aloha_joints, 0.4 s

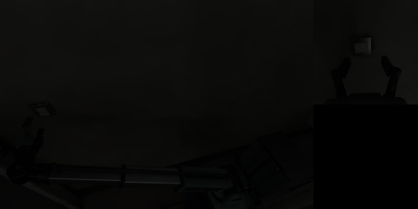R joints 10 110 250 250 -86 -80 -21, 936 -391 1311, 0 -100 0, 0 0 100, 82. Torso joints 488. Base. Camera 480 187 1910, -15 -66 -73, -97 25 -3
[0.182, 1.925, 0.250, 0.250, -1.509, -1.398, -0.360, 0.85, 0.488, 0.000, 0.000, 0.000]

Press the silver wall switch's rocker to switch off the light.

[0.162, 1.927, 0.248, 0.248, -1.516, -1.418, -0.361, 1.00, 0.488, 0.000, 0.000, 0.000]
